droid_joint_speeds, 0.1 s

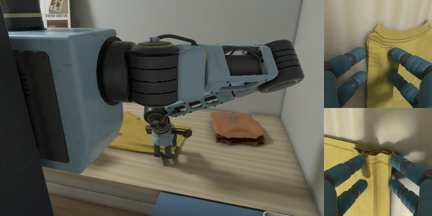R joints 90 55 -127 141 -152 72 103, 371 -168 30, 50 0 -87, -87 -1 -50, 29, tips 19 -22 131, 19 23 131, -19 23 131, -19 -23 131. L joints 87 63 -126 143 -155 71 99, 367 194 31, 50 0 -86, 86 1 50, 29, tips 18 23 131, 19 -22 131, -19 -23 131, -19 22 131. Torso joints 679. Base. Camera -299 -364 465, 88 28 -38, 30 -96 -2

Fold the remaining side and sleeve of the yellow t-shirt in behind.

[0.04, 0.03, 0.01, 0.05, 0.04, 0.02, -0.02, 0.73, 0.000, 0.000, 0.000, 0.000, 0.000, 0.000, 0.000, 0.000, 0.000, 0.000, 0.000, 0.000, 0.04, 0.02, 0.03, 0.00, 0.07, -0.01, -0.05, 0.73, 0.000, 0.000, 0.000, 0.000, 0.000, 0.000, 0.000, 0.000, 0.000, 0.000, 0.000, 0.000, 0.000, 0.000, 0.000, 0.00]
